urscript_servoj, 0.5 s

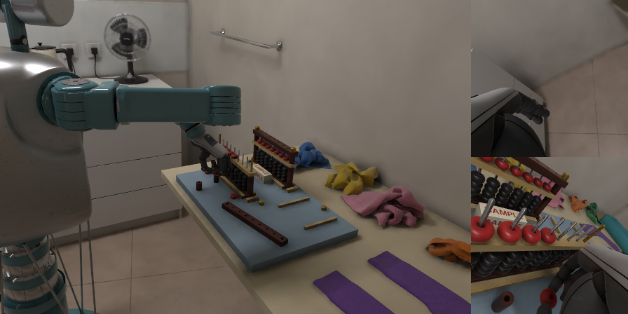R joints 101 47 -110 116 62 -104 149, 460 -304 868, 1 0 -100, 20 -98 0, 9, tips 18 29 107, 18 63 108, 6 44 69. L joints -24 45 21 144 39 -80 26, 318 345 825, -14 -1 -99, -99 0 14, 96, tips 15 12 123, 21 -106 124, 4 -106 125. Torso joints 258. Base. Camera -330 -959 1385, 74 54 -40, 61 -79 4
servoj([1.7543, 0.8220, -1.9166, 2.0256, 1.0890, -1.8218, 2.6012]) # right
rq_move(231) # right
set_thumb([0.018, 0.029, 0.107]) # right
set_index([0.018, 0.063, 0.108]) # right
set_middle([0.006, 0.044, 0.069]) # right
servoj([-0.4263, 0.7890, 0.3581, 2.5090, 0.6753, -1.3982, 0.4505]) # left
rq_move(0) # left
set_thumb([0.015, 0.012, 0.123]) # left
set_index([0.021, -0.106, 0.124]) # left
set_middle([0.004, -0.106, 0.125]) # left
set_torso([0.258])
set_base([0.000, 0.000, 0.0000])

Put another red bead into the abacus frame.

servoj([1.9075, 0.9532, -1.8986, 2.1798, 1.0414, -1.7727, 2.2495]) # right
rq_move(255) # right
set_thumb([0.018, 0.034, 0.105]) # right
set_index([0.019, 0.058, 0.106]) # right
set_middle([0.006, 0.044, 0.064]) # right
servoj([-0.4259, 0.7894, 0.3579, 2.5096, 0.6752, -1.3990, 0.4511]) # left
